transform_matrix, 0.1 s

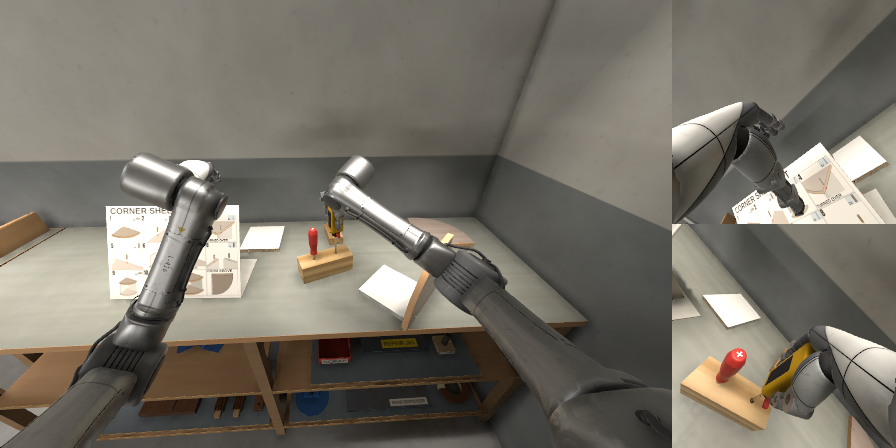R 796 -78 205, 4 -2 -100, 96 28 3, 35, tips 14 23 133, 25 74 135, 8 75 135, -12 71 131. L 731 256 347, 51 18 -84, -86 4 -51, 104, tips 9 10 133, 25 -112 135, 6 -113 135, -11 -113 131. Base. Head -7 32. Camera 147 -10 611, 84 -10 -54, -11 -99 0
right matrix: -0.279 0.960 0.040 0.796 0.960 0.280 -0.016 -0.078 -0.027 0.034 -0.999 0.205; gripper: 0.035; thumb: 0.014 0.023 0.133; index: 0.025 0.074 0.135; middle: 0.008 0.075 0.135; ring: -0.012 0.071 0.131
left matrix: 0.059 -0.861 0.506 0.731 -0.984 0.036 0.176 0.256 -0.170 -0.508 -0.844 0.347; gripper: 0.104; thumb: 0.009 0.010 0.133; index: 0.025 -0.112 0.135; middle: 0.006 -0.113 0.135; ring: -0.011 -0.113 0.131
base: 0.000 0.000 0.000
head: -0.114 0.560

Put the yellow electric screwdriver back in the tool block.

right matrix: -0.279 0.960 0.040 0.796 0.960 0.280 -0.017 -0.079 -0.027 0.033 -0.999 0.187; gripper: 0.021; thumb: 0.020 0.071 0.113; index: 0.022 0.044 0.123; middle: 0.006 0.058 0.129; ring: -0.012 0.063 0.128
left matrix: 0.059 -0.861 0.506 0.731 -0.984 0.036 0.176 0.255 -0.170 -0.508 -0.844 0.347; thumb: 0.008 0.010 0.133; middle: 0.007 -0.113 0.135
